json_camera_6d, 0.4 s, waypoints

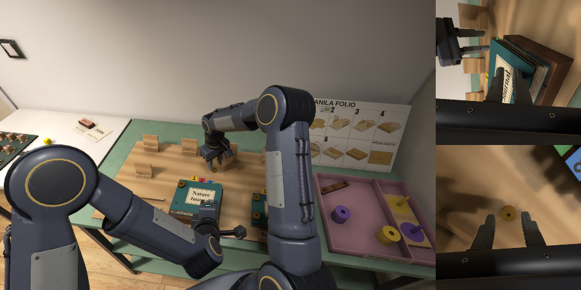R -12 81 850, 0 71 71, -78 44 -44, 37. L -23 196 661, 4 -19 98, -3 98 19, 12. Base. Camera 714, 0 -70 -71
{"right": {"position": [-0.012, 0.081, 0.850], "rotation": [0.622, 0.555, -0.553, -0.783, 0.438, -0.442], "gripper": 0.037}, "left": {"position": [-0.023, 0.196, 0.661], "rotation": [0.999, 0.039, -0.038, -0.030, 0.981, 0.192], "gripper": 0.012}, "base": [0.000, 0.000, 0.000]}

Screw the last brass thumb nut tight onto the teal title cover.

{"right": {"position": [-0.012, 0.082, 0.851], "rotation": [0.627, 0.554, -0.548, -0.779, 0.443, -0.444], "gripper": 0.037}, "left": {"position": [-0.022, 0.198, 0.664], "rotation": [0.998, 0.039, -0.041, -0.031, 0.983, 0.182], "gripper": 0.013}, "base": [0.000, 0.000, 0.000]}
